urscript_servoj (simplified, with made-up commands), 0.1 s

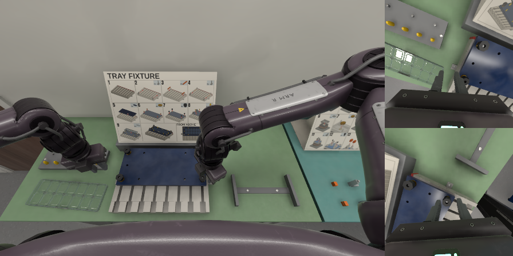R joints 96 22 -112 122 -70 -6 67, 327 -52 114, 0 0 -100, -86 -51 0, 38. L joints 93 82 -108 123 -77 -8 -35, 348 341 119, -1 -1 -100, 26 -96 0, 26. Torso joints 824. Base. Head 0 54. Camera 128 2 675, 59 0 -81, 0 -100 0
right: servoj([1.6795, 0.3819, -1.9593, 2.1247, -1.2184, -0.0996, 1.1655])
right: rq_move(166)
left: servoj([1.6237, 1.4248, -1.8924, 2.1401, -1.3377, -0.1316, -0.6055])
left: rq_move(196)
set_torso([0.824])
set_base([0.000, 0.000, 0.0000])
set_head([-0.0001, 0.9424])

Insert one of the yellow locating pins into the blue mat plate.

right: servoj([1.7201, 0.4831, -1.9847, 2.1935, -1.2096, -0.0907, 1.1252])
left: servoj([1.6240, 1.4796, -1.8791, 1.9902, -1.3403, -0.0989, -0.4898])
set_torso([0.825])
set_base([0.000, 0.000, -0.0001])
